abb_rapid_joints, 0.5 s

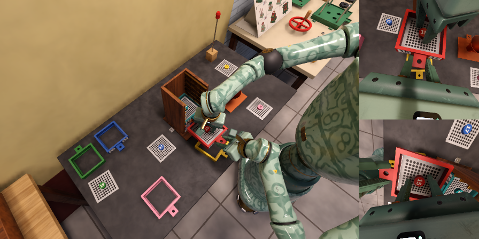R joints 71 -4 -69 57 97 -117 10, 524 27 166, -2 -1 -100, 100 -9 -1, 42. L joints 45 39 -66 121 50 -79 61, 454 73 161, 52 -38 -76, -58 -81 0, 31. Torso joints 366. Base. Camera 564 385 895, 10 -46 -88, -98 -19 -1
T_ROB_R: MoveAbsJ [71.3,-3.9,-68.7,57.1,97.0,-117.2,9.7], vmax, fine, tool0;
T_ROB_R: g_MoveTo 42.3;
T_ROB_L: MoveAbsJ [44.9,38.5,-65.8,121.4,49.9,-78.8,60.8], vmax, fine, tool0;
T_ROB_L: g_MoveTo 30.9;
Set_torso [366.0];
Set_base [0.0,0.0,0.0];

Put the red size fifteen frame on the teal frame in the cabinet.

T_ROB_R: MoveAbsJ [74.4,-3.1,-68.1,60.1,102.7,-122.4,14.6], vmax, fine, tool0;
T_ROB_L: MoveAbsJ [44.8,38.6,-65.8,121.5,49.7,-78.6,60.8], vmax, fine, tool0;
T_ROB_L: g_MoveTo 15.6;
